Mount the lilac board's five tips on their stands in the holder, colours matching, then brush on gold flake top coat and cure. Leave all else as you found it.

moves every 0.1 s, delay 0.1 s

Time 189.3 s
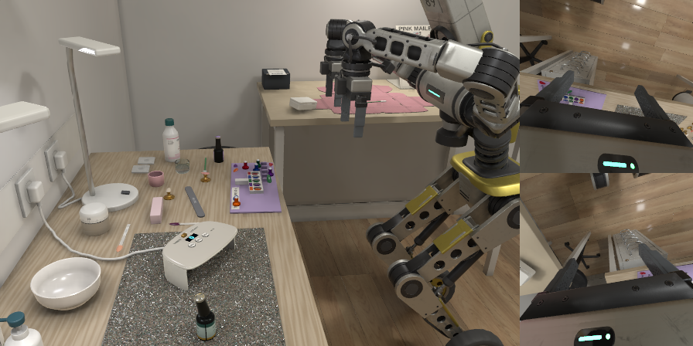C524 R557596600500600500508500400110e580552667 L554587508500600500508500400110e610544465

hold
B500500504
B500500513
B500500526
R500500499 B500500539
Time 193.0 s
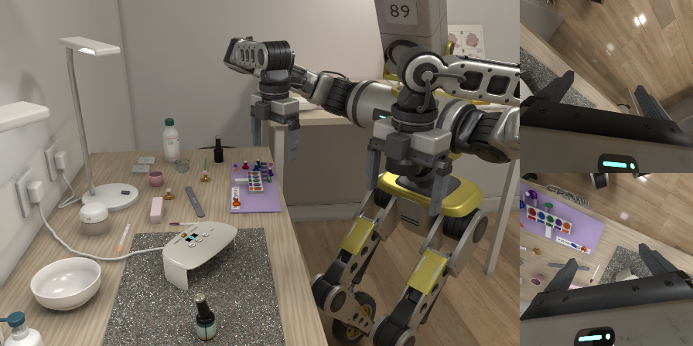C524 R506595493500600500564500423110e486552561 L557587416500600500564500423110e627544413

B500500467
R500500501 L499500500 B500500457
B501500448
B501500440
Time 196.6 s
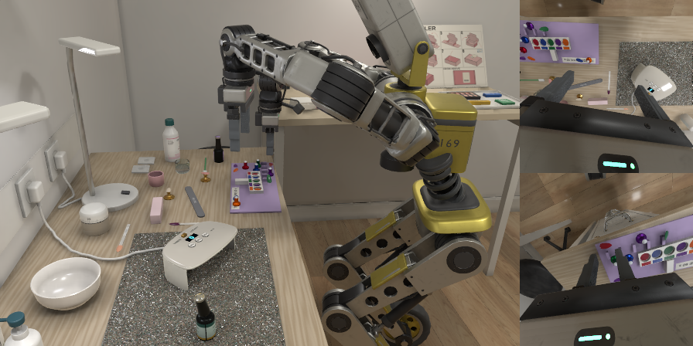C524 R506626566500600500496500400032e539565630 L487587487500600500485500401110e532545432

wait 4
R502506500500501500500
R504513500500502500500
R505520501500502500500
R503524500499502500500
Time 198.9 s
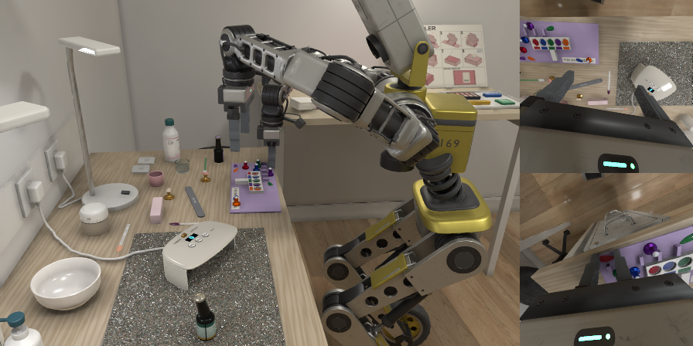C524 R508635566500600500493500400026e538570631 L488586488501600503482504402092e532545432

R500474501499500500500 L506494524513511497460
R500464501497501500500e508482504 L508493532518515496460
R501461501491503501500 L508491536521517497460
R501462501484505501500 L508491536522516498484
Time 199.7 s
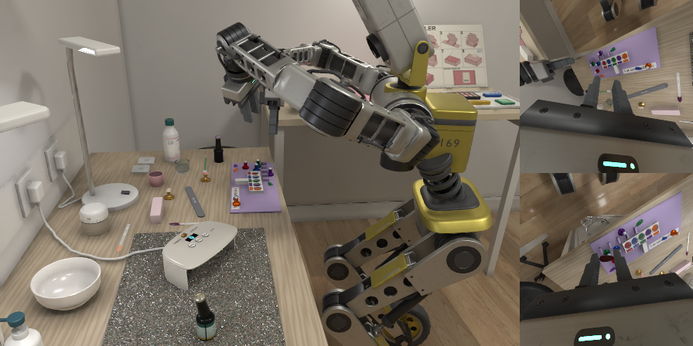C524 R508610568494592461482461410026e555568646 L495579516518583552446553435023e526553432

R501480502475507499500 L508491536524513504500e492516500
R502480503475506499500 L509491536524513505500e491517502
R502480502475506498500 L509491537524512506500e489521503
R502481502475505497500 L509491537524511507500e485529506
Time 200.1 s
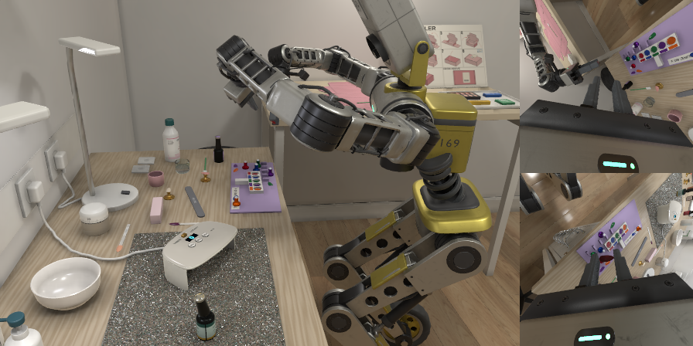C524 R509601569490572431473431433026e568575654 L499575532525562575432566469023e522561433

R501481502475504497500 L508491537524509507500e484535508
R501481503475504497500 L509492539524508508500e483538513
R502480502475504497500 L511493543524506508500e483538518
R502480502475503496500 L512496545521505507500e484532522
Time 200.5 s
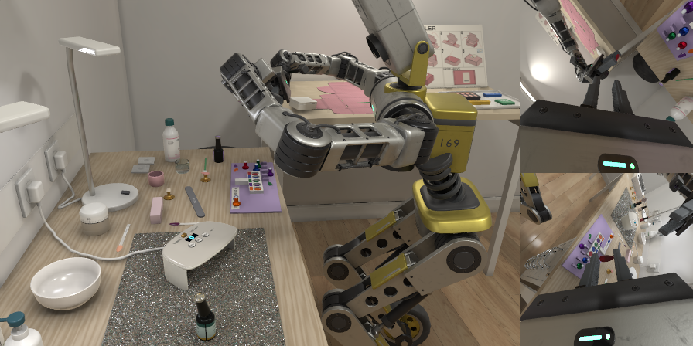C524 R510592570487542410467413464026e577581657 L503572549530535589422563501023e515576439

R502481502475502496500 L512501542514503505500e486517525
R501481503475502496500 L512505538507501502500
R501480503474501495500 L509506527502500501500
R502479502474500495500 L505504516
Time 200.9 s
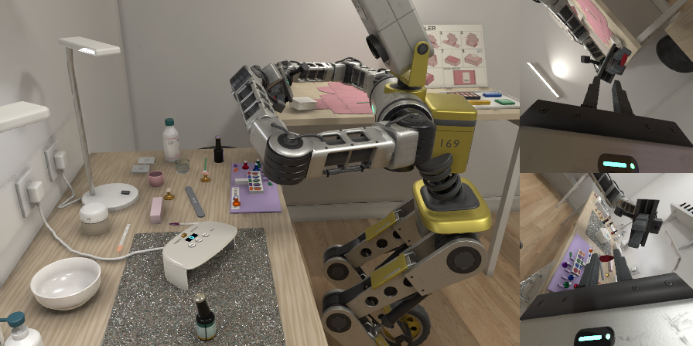C524 R510584571485506401461408500026e582586658 L508573565531524592420558512023e510581449

R502480502475499496500 L501502507
R502480502476499496500
R501484502479499496500
R501488502484499497500
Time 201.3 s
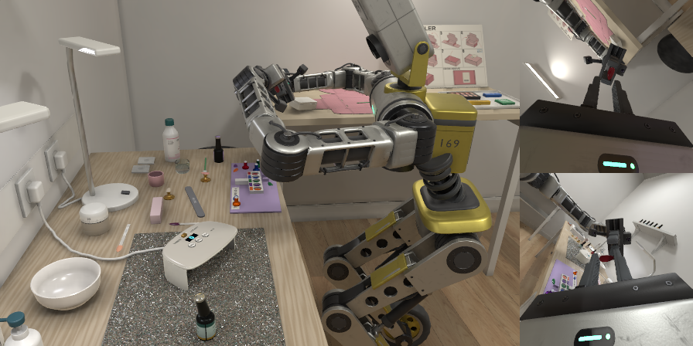C524 R511575572486470406455417533026e583591658 L508573567531524592420558512023e510581450

R500493501491499499500
hold
hold
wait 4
L502501504
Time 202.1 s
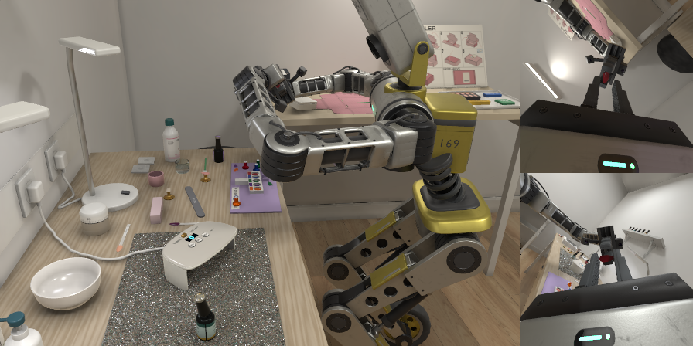C524 R511574572486465407455419537026e582592658 L508573567531524592420558512023e510581450

L504502509
L505503513
L504503513
L503502510
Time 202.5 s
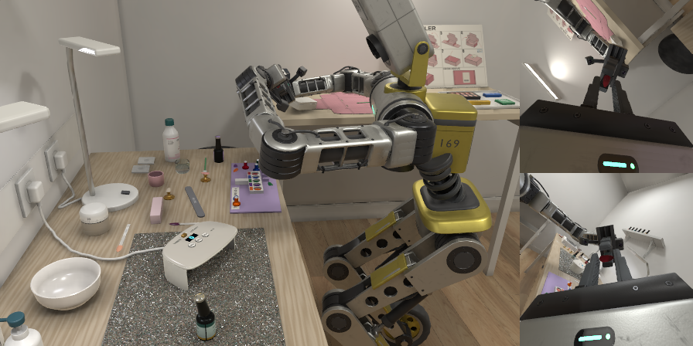C524 R511574572486465407455419537026e582592658 L510575572531524592420558512023e508580453

L502501507
hold
L501501501
hold
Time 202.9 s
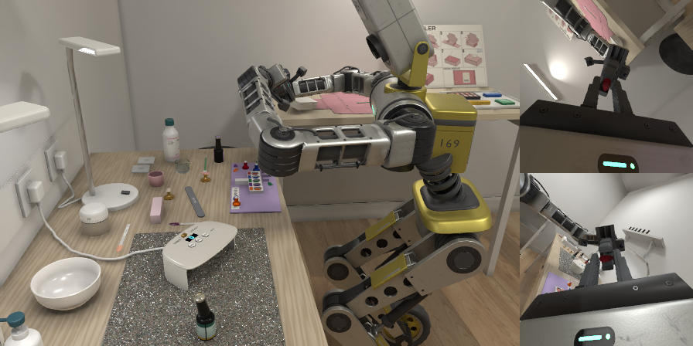C524 R511574572486465407455419537026e582592658 L511575574531524592420558512023e508580455

hold
L500500500500500500497
hold
L500500500500500500497
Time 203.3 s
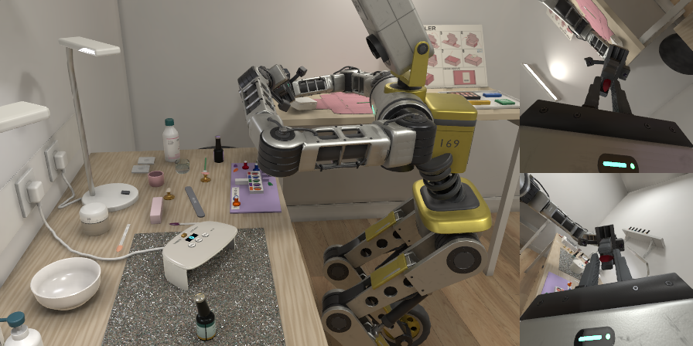C524 R511574572486465407455419537026e582592658 L511575574531524592420558512020e508580455

hold
L500500500500500500497
hold
L500500500500500500497
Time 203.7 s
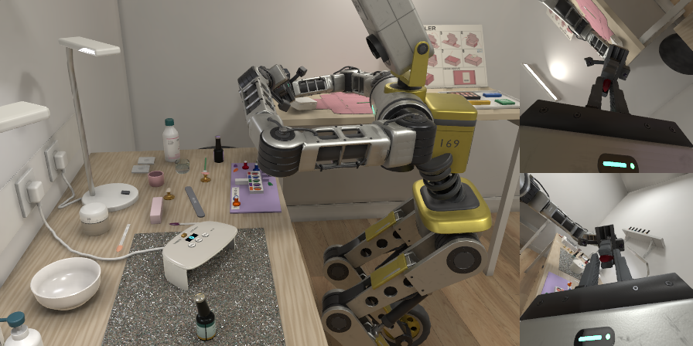C524 R511574572486465407455419537026e582592658 L511575574531524592420558512012e508580455

hold
L500500500500500500497
hold
hold
hold
R500500500500500500509
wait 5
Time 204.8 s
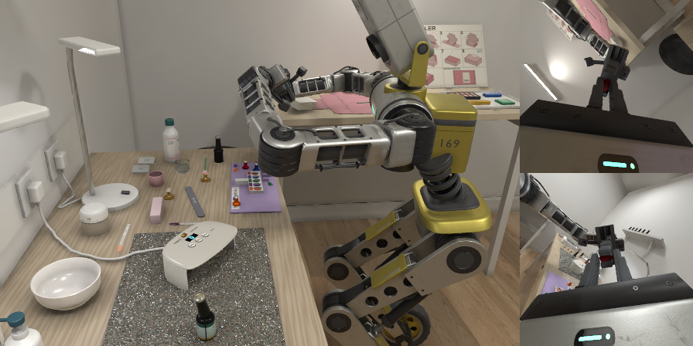C524 R511574572486466407455419537035e582592658 L511575574531524592420558512012e508580455

hold
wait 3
R501502506e503495501 L498498493
R502505513 L495498487498500499500
R503509525501500500500 L491506485492498497500
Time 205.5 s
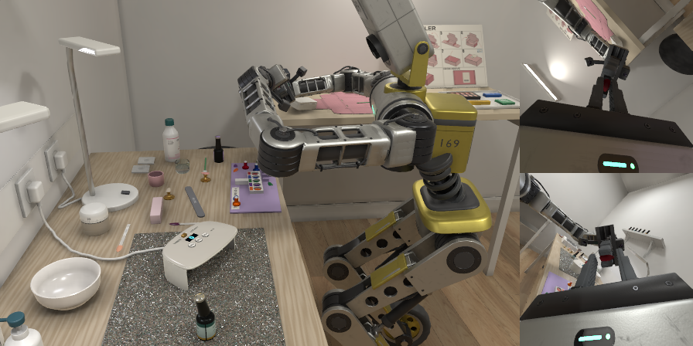C524 R511575575486466407455419537035e584591658 L510575571531525592420559511012e509580453

R504513534504500499500 L488516486484497496500e503479495
R505514538511500498500 L487523490479496495500e502473501
R505514536518500498500 L488526493477494494500
R503512532521500497500 L488529495476493495500
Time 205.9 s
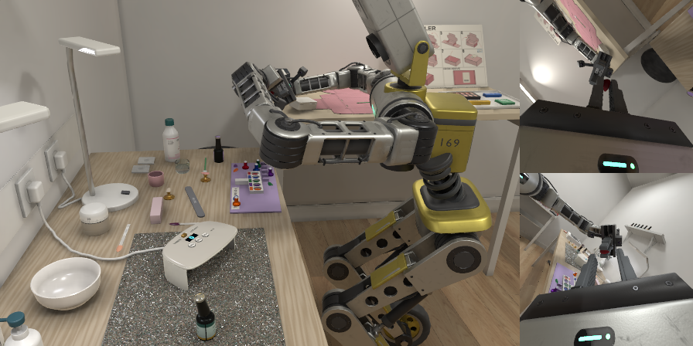C524 R514581590485480403453415524035e592587659 L505584566528548583425565488012e509571453

R502511527523500497500 L488528496476492496500
R502510523524500497500 L488528496476491496500
R502508521524500497500 L488528496477490497500
R502508521524500497500 L488528496477489498500e502477524
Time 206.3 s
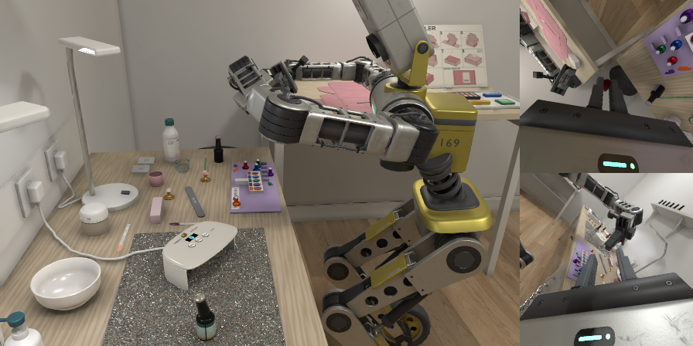C524 R515585601485516402448415494035e595583660 L500596564522573565432559457012e509561461

R502508520524500497500 L488528496477489498500e502479527
R502509520524500497500 L488528495478488499500e502483529
R501509520524500497500 L488529495478488500500
R501508520524500497500 L488528496478487501500
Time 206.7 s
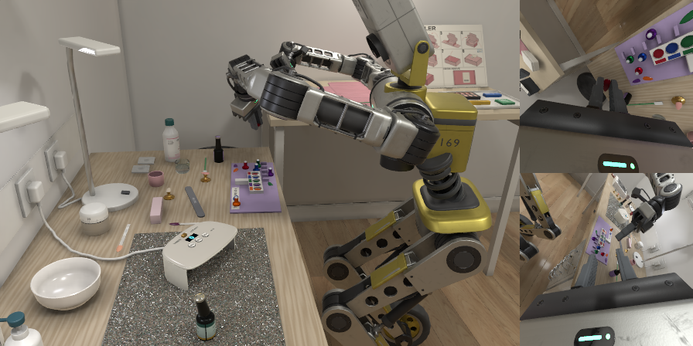C524 R516589610487550414444425465035e592582660 L494608563514591540443540428012e511554473

R502508520524500497500 L488528496479487502500
R502508521524500497500 L488528496479486504500
R502508521524500497500 L488527496480487504500
R502508520523500497500 L491522497484489504500e506500533
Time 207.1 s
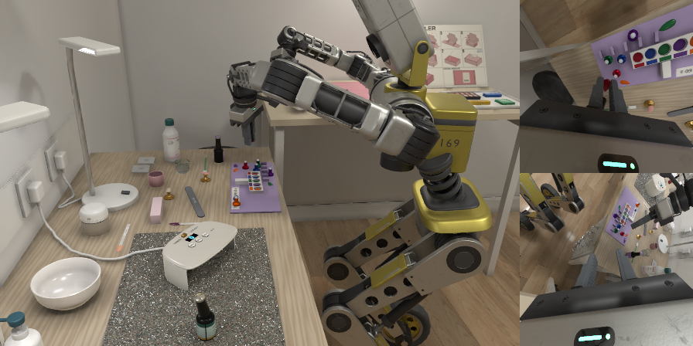C524 R517592618490575434441442444035e587580659 L490619561505599515456515411012e512553489

R502509520524500496500 L493516497488492504500
R502509520524500496500e491493498 L496508499493495502500
R502508520524500497500 L499503500
R502508520524499497500
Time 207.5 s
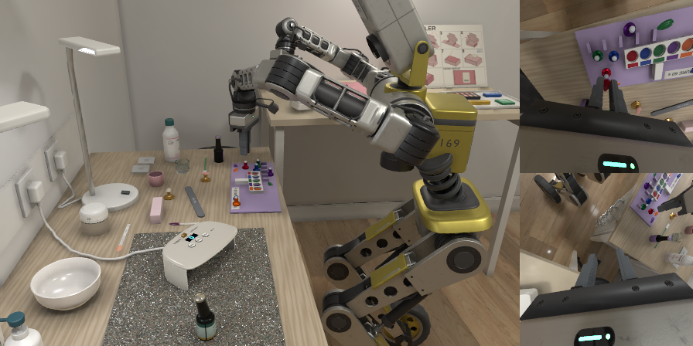C524 R518596627495593464438469428035e583578658 L487625560500600500466500406012e514553496

R502508520523500497500
R501507517520500497500
R502505513515500498500e498495499
R501503507508500499500e502494500
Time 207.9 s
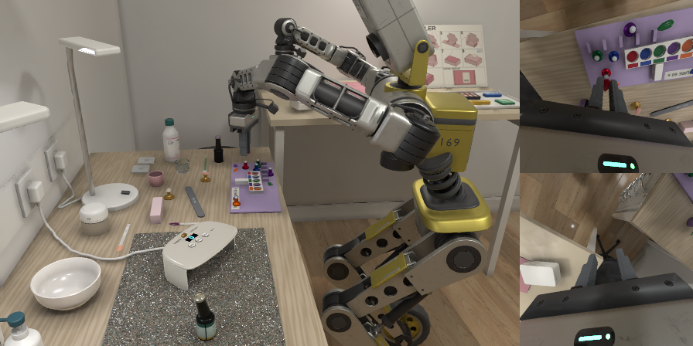C524 R519599635500600498438498422035e580576658 L487625560500600500466500406012e514553496

hold
hold
hold
hold
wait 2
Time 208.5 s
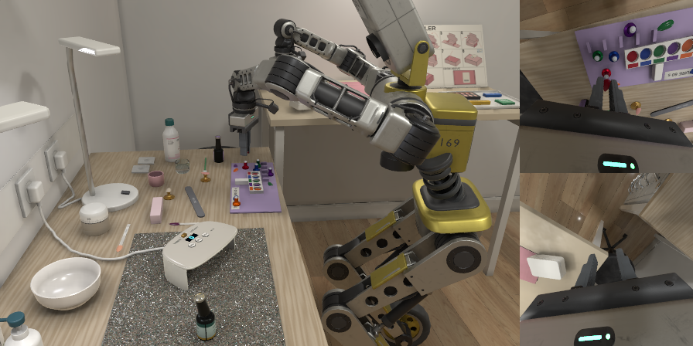C524 R519599636500600500438500422035e580575658 L487625560500600500466500406012e514553496

L500506500
L501512500
L501516500
L501516500
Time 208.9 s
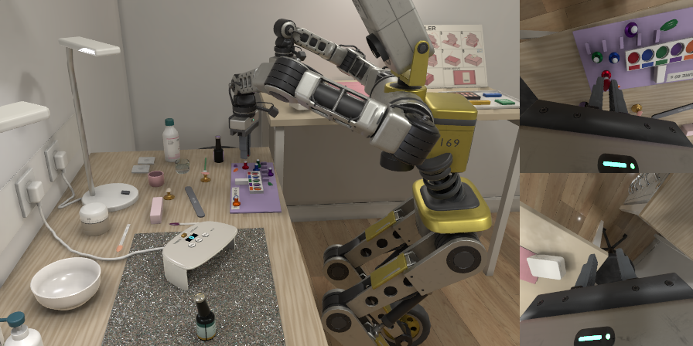C524 R519599636500600500438500422035e580575658 L487629560501600500466500406012e513555496

L500513500
L500509500
hold
hold
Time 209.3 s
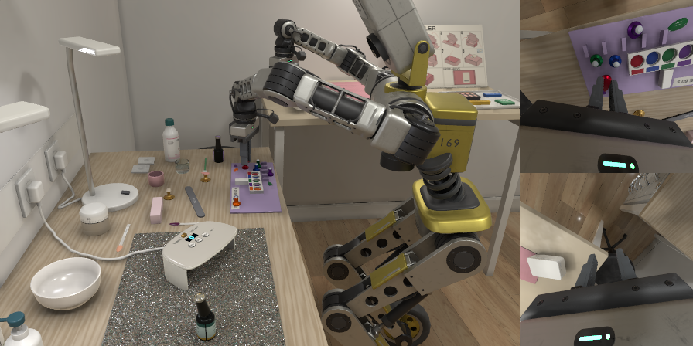C524 R519599636500600500438500422035e580575658 L487632560500600500466500406012e512557496

hold
L500499500
L500492500
L500481500
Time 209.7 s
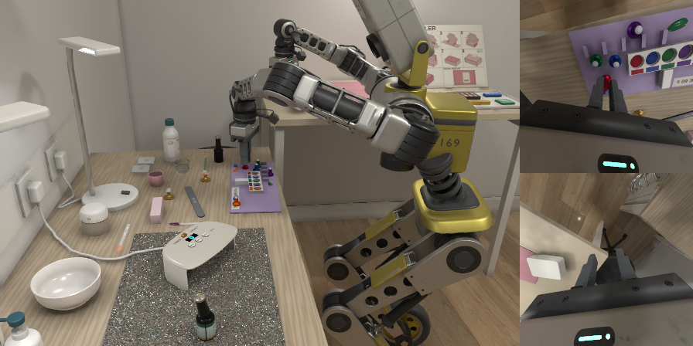C524 R519599636500600500438500422035e580575658 L487631560500600500466500406012e513556496

L500474500e505486497
L500478500e505488499
L500486500
L500493500500501500500
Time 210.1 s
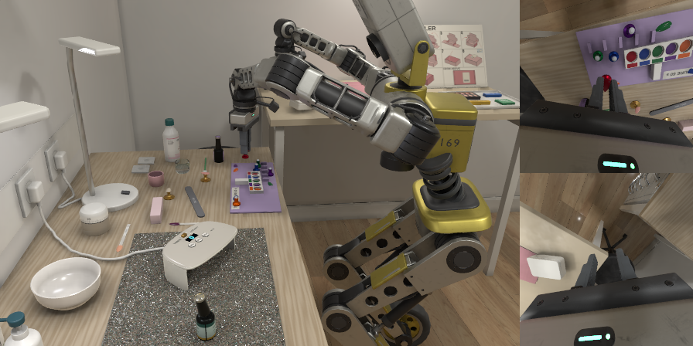C524 R519599636500600500438500422035e580575658 L488622560500600500466500406012e514552495

hold
hold
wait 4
L503499495500495500500
L507498488500489500500
